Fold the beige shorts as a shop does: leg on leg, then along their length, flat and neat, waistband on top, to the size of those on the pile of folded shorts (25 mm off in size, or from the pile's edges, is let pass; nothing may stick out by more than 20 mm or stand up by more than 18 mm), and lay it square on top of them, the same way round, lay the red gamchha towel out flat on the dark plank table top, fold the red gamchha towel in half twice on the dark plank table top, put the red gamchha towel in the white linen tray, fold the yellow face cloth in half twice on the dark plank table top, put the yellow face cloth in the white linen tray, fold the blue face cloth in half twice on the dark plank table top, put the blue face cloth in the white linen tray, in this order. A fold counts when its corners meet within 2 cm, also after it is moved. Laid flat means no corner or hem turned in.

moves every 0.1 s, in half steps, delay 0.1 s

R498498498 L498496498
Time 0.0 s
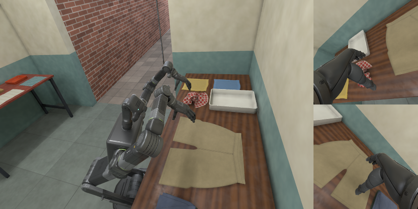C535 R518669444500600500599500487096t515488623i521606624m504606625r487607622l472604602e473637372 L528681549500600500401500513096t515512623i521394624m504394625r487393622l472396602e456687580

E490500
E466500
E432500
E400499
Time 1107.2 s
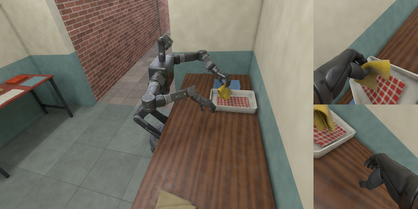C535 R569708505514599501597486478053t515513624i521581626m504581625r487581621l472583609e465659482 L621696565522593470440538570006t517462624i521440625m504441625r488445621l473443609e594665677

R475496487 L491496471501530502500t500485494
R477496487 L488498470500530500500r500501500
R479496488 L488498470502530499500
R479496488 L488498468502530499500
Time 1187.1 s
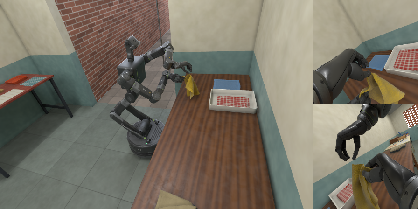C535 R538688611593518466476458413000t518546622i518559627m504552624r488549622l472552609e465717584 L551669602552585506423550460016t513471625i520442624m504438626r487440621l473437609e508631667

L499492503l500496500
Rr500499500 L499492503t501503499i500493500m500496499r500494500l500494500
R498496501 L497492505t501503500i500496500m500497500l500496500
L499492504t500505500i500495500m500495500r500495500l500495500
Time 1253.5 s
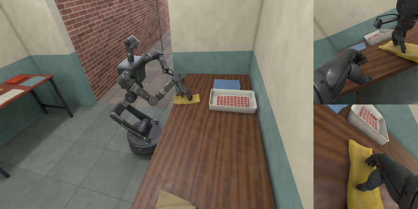C535 R542740602497600496582500443079t515500625i521594625m504594625r487595622l473594607e460722580 L532729661527585455414542528047t515484624i521422625m504422625r488421622l473420609e479680764

R488502502500524500500
R488502502501522502500
R489502499501518502500t500499499i500499500
R491502499501514502500
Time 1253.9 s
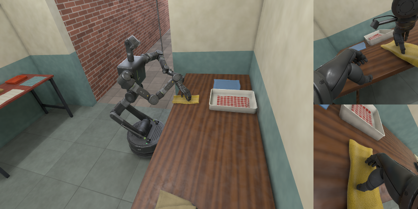C535 R540740603497600496573500431080t515500625i521594626m504594625r487595622l473594607e460722584 L532729661527585455414542528047t515484624i521422625m504422625r488421622l473420609e479680764

hold
Rt500498500
R497502499
R497502499500500500500
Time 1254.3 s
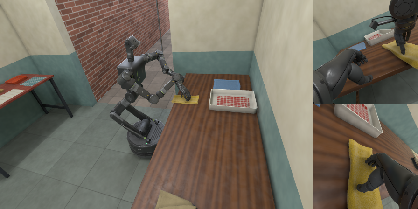C535 R540740603496600496569500427080t515499624i521594625m504594625r487595622l473594607e461722585 L532729661527585455414542528047t515484624i521422625m504422625r488421622l473420609e479680764

hold
Rm500500501
R496502499t501500500m500500501
R494502500t501500501m500501500e502498493
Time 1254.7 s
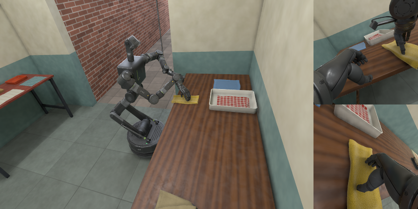C535 R540740603497600496569499427081t515499624i521594625m504594626r487595622l473594607e461722585 L532729661527585455414542528047t515484624i521422625m504422625r488421622l473420609e479680764

R492504501m500500499e504496486
R492504501e504494486
R492502501i500499500e503496489
R492502501t500502500i500498500r500495500l500497501e503496489
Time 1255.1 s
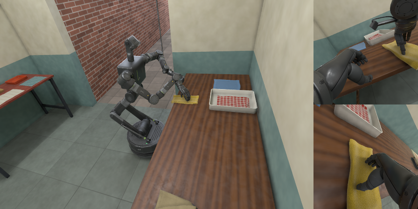C535 R539740603497600496569500427080t516500625i521594625m504595625r487595622l473594607e461721583 L532728661527585455414542528047t515484624i521422625m504422625r488421622l473420609e479680764

R492504501t499507500i500495500m500498500r500494500e503498491
Rt499511501i500493501m500496501
Rt499509500r500497500l499500500
Rt500505500i500497500m500497500r500497500l499500500
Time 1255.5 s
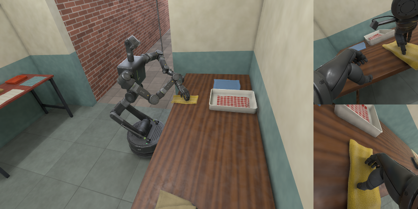C535 R538740604496600496569500427071t515505625i521590626m504592625r487589622l473589609e461720581 L532729661527585455414542528047t515484624i521422625m504422625r488421622l473420609e479680764

Rt500500499
Rm500498500r500497500l500500499
R499500498l500497500
R497484499t500499500m500499500r500501500l500500499e511486490 L496498495
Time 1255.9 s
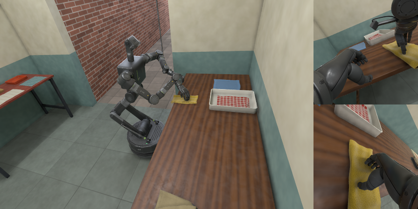C535 R538740604496600496569500427069t515506624i521589625m504591625r487586622l473585610e462720581 L532729661527585455414542528047t515484624i521422625m504422625r488421622l473420609e479680764

R497466499t500499500r500503500l499505499e521474480 L492498490
R499454498t500498500i500501500r500504500l499507498e525466475 L489498485
R497454497t500501500i500499500m500498500r500501500l499507498e522468478 L485498482
R492464496501496497500t500505500i500498500m500499500e510482480 L485498482499500498500
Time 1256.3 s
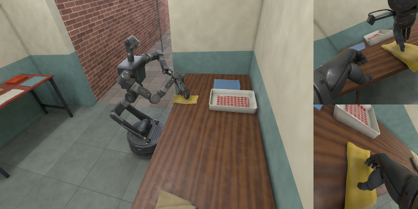C535 R538734603496600496569500427070t515505624i521589625m504590625r487589622l473586610e464717578 L531729659527585455414542528047t515484624i521422625m504422625r488421622l473420609e480681763

R486478496503492495500t500503500i500497500m500497500r500498500l499502499e495500478 L486498484
R479488492503488491500t500505500i500497500 L484500484497500497500
R472490492503484489500t500511500i500493500m500495500r500497500l500499500 L484502484496502495500
R467490488503480484500t500501500i500499500m500499500 L484502484496502493500
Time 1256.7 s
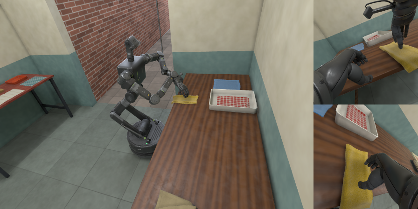C535 R535730603501600497573498431061t515510624i521585625m504587625r487587622l473585610e464715573 L528729656528584454414544527047t515484624i521422625m504422625r488421622l473420609e481683761

R465490489504476482500t500505500i500496500m500497500r500497500l499501499 L485502486496502493500
R460494486504474480500t500496500i500501500l499502499 L485504486495500491500
R456494487503474478500t500498500i500499500m500497500r500498500l499505498 L485504486495500491500
R454494488503474478500l499502498 L484504484495502491500
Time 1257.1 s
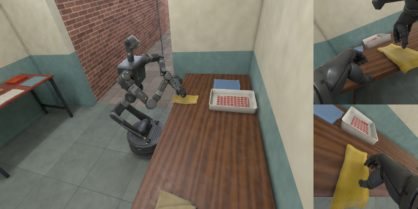C535 R529729601514599501582489444055t515513625i521582625m504583625r487584622l473582611e456721564 L526730653532581451417549527047t515484624i521422625m504422625r488421622l473420609e481687760

R454494488503474476500m499500500r500498500l499505498 L484504484494502489500
R454498488503474476500t500505500i500498500m500499500l499499499 L485506486494502489500
R454498490503474476500t500501500m500498500l500500499 L483506487494502489500
R455498492503478476500t500505500i500497500l500498500 L482506485494502489500
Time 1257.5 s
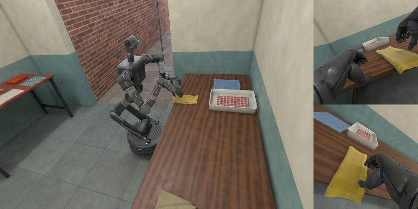C535 R520728599529595506588476459053t515514625i521581625m504582625r487582622l472584609e443725553 L523731650537577447421556526047t515484624i521422625m504422625r488421622l473420609e480691759

R458498495502480474500t500499500i500499500m500498500r500499500l500498500e426502447 L484506482494500487500
R461500498500484475500t500499500m500499500 L484508482494500487500
R466502499499488477500t500499500m500499500r500498500 L483508480496500489500
R467504502499490477500 L482508478496500489500
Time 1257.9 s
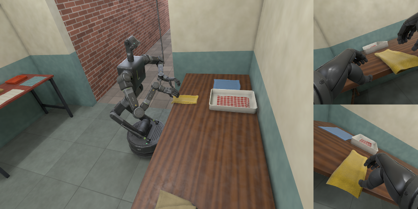C535 R513728598544589511587461470051t515514625i521580625m504580625r487581622l472582609e428726542 L520732647543571444426563524047t515484624i521422625m504422625r488421622l473420609e479697757

R469508502498492475500t500501500i500499500l500499500 L480508477496500487500
R468512504498494475500m500499500 L477510476495500485500
R466518505498494475500 L475512477495500485500
R466520507498494473500 L475514475495500485500e494536477
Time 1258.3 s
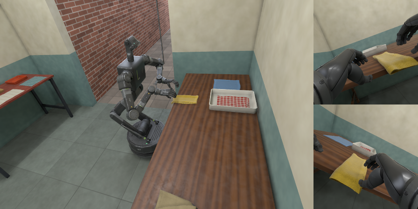C535 R507729599557581513581447475049t515515625i521579625m504579625r487580622l472581609e415728539 L516734643549565442432570522047t515484624i521422625m504422625r488421622l473420609e478704754

R468524506497496472500t500501500i500499500r500499500l500499500 L477514474494500483500
R470526506499496471500m500499500 L478516471494500483500
R472528505499496471500e437504506 L480518471494500483500
R476530504497496472500 L480518471494500481500
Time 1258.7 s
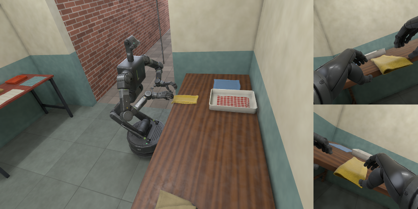C535 R501734601571569513570432479048t515516625i521578625m504578625r487579622l472581609e400729539 L512736638556557440441578519047t515484624i521422625m504422625r488421622l473420609e476711749

R482528504497496472500 L482516472494500481500
R488528502498496473500 L484516471494500483500
R494526500498496473500 L487516473494500483500
R497526499496498474500 L491520473496500482500
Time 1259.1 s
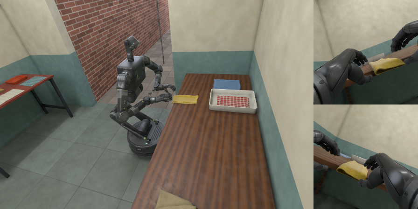C535 R498739601582555514557420482047t515516625i521578625m504578625r487579622l472581609e391729541 L508739632563547438451586515047t515484624i521422625m504422625r488421622l473420610e474719743

R499526498493498473500 L493520473494502483500
R504526499491500473500 L496520474494500483500
R506524498492500475500 L496520474495500485500
R508520497493502479500 L497518478496500487500
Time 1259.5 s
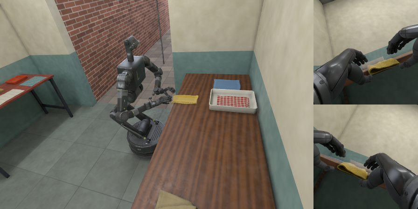C535 R498744601591540513541410487047t515516625i521578625m504578625r487579622l472581609e390731543 L507743627568536436462592512047t515484624i521422625m504422625r488421622l473420610e473725736

R506514498495500485500 L499512484497500491500
R504508499 L501506491
hold
hold
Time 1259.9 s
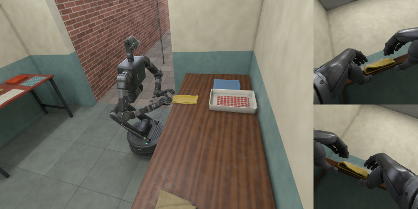C535 R499746601594532512533406489047t515516625i521578625m504578625r487579622l472581609e393732544 L507745624570531436467594510047t515484624i521422625m504422625r488421622l473420610e472728731

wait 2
R502500499 L503500501
R504500501 L504502501
L506502500
R504500501
hold
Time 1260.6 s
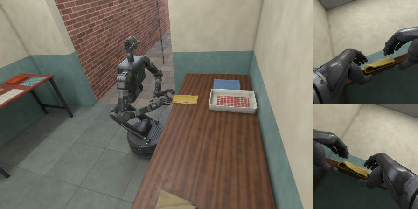C535 R500746601594532512533406489047t515516625i521578625m504578625r487579622l472581609e393732545 L507746624570532436467594510047t515484624i521422625m504422625r488421622l473420609e472728731

R502500499
hold
R504500499 L504500499
R513500496499500498500 L514502498
R525500494 L523502494
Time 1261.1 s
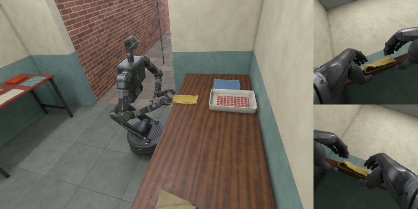C535 R500746601594532512533406489047t515516625i521578625m504578625r487579622l472581609e394732545 L508746624570532436467594510047t515484624i521422625m504422625r488421622l473420610e473728731

R535498492 L533502491e520494489
R537500492 L537502490
R533500491 L533502491
R523498494t500501500i500499500m500499500r500499500l500499500 L523500494t500498500r500501500l500501500
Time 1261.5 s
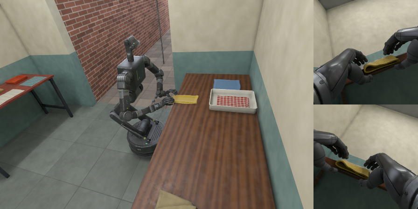C535 R507746599594531512533406490047t515516625i521578625m504578625r487579622l472581609e398733545 L514746622570531436467594510047t515484624i521422625m504422625r488421622l473420609e476727730

R514492498499500498500 L511494496t500494500i500503500m500502500r500504500l500505500
R506486498m499500500r500497500l500497500 L506486498t500497500m500503500r500503500l500502500
R502482499t500507499i500497500m500499500 L502480499t500493500i500504500r500506500l500505500
R500480500t500501500i500499500l500499500 L500480500t500501500i500501500m500501500r500501500l499500500
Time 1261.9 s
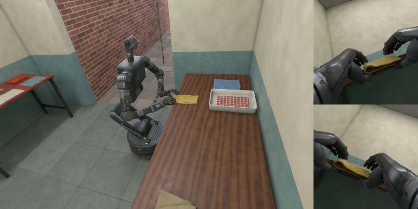C535 R509745599595531512532406490046t515517625i521577625m504577625r487577622l472578609e400733545 L516745622570532436467594510040t515480624i521425625m504424625r488425622l473423610e477727729

R498488501t500503500i500498500r500495500l500496500 L498488501t500498500i500501500m500501500r500504500l500504500
R498492501t501512498i500493499m500496499r500494500l500495500 L498492501t501489498i500506499m500504499r500504500l500505500
R496496501t500503500i500496500m500496500r500496500l500497500 Lt500498500i500503500m500504500r500502500l500502500
Rt500502500i500495500m500496500r500497500l500497500 L498498501t500499500i500504500m500504500r500502500l500502500
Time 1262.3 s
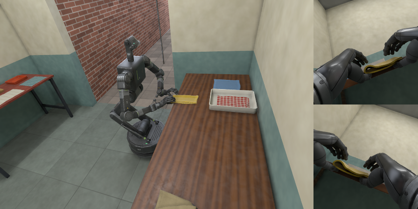C535 R509743599594531512532406490032t516526624i521572625m504574625r487571622l472574609e399733545 L516743622570532436467594510029t516473623i521430625m504427625r488430622l473428610e477726730

R496498501m500496501 L496498501t499503501i500498501m500499501r500502500l500502500
Rt500503500i500496500m500496500r500496500l500496500 L496498501t500492499i500503500m500501500r500503500l500503500
R496498501i500497500m500495500 L496498501t500498500i500503500m500504500
Rt500506499i500497499m500498499r500495500l500495500 Lt500497500i500505500m500505500r500504500l500504500
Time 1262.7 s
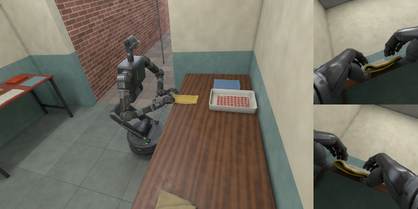C535 R508742599594531512532406490028t515526624i521568625m504569625r487568622l472570609e399733545 L515742622570532436467594510026t515471624i521431625m504429625r488432622l473430610e477726730

R496500501t500499500i500499500m500499500r500498500l501499500 L498500501i500504500m500505500r500503500
Rt500502500i500496500m500496500r500497500l501496500 L498500501t500498500i500505500m500505500r500504500l500504500
R498500501i500497501 L498500501t500501500i500501500m500501500r500504500l500504500
R498500501t500503500i500496500m500495500r500496500l500495500 L498500501t501491498i500505499m500502499r500505500l500505500
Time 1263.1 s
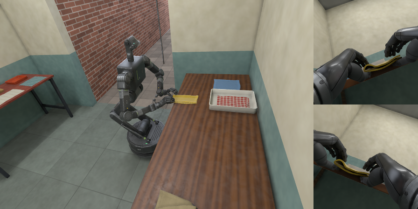C535 R507742599594531512532406490021t515528624i521564625m504565625r487564622l473566609e398733545 L515742622570532436467594510019t515470624i521437625m504436625r488436622l473435610e477726730

Rt499503500i500496500m500496500 L498500501t502478493i500511496m500505498
R498502501i500495500m500496500r500496500l500496500 L498502501t503468487i499517494m500509497
R498502501t500503500m500496500 L498502501t503475488m500508497r500502500l500502500
R496504501t500503500i500496500m500495500r500496499l500496500 L498502501i499514495m500506498r500503500l500502500
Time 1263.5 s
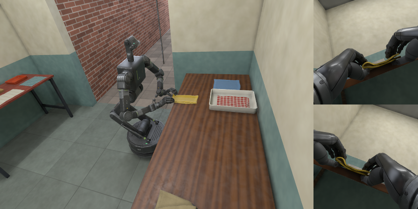C535 R507743599594531512532406490013t515532624i521559626m504560625r487559622l473561609e398732545 L515743622570532436467594510001t516458621i520442624m504442623r488441622l473439610e476726730

Rt500503501 L498502501t503477488i500516494r500503500l500503500
R498504501t500503501i500494500m500495500r500494500l500495500 L498504501m501506498
Rt500505500i500494500m500495500l500495500 L498504501t503476488i500517494r500502500l500502500
R498502501t500507499i500493499m500494499r500495500l500494500 Lm500507498r500502500l500502500
